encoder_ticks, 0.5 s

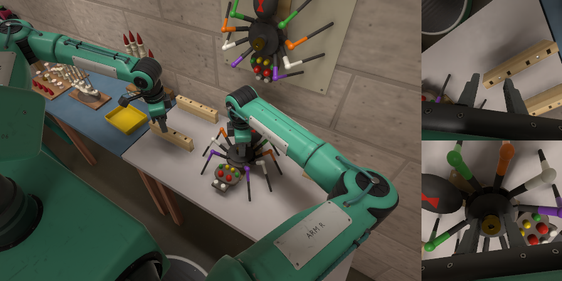R joints 80 24 -87 95 -100 89 -54, 582 -53 105, 0 0 -100, -82 -57 -1, 39. L joints 107 47 -112 121 95 -77 28, 492 200 170, 1 0 -100, 68 73 1, 40. Torso joints 587. Base. Camera 103 -323 801, 50 41 -76, 56 -82 -8
2955,2327,1058,3134,912,3063,1433,39,3268,2588,779,3420,3124,1177,2364,40,587,0,0,2048

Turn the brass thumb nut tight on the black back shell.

2980,2327,1026,3131,938,3040,666,39,3268,2588,779,3420,3124,1177,2364,40,587,0,0,2048
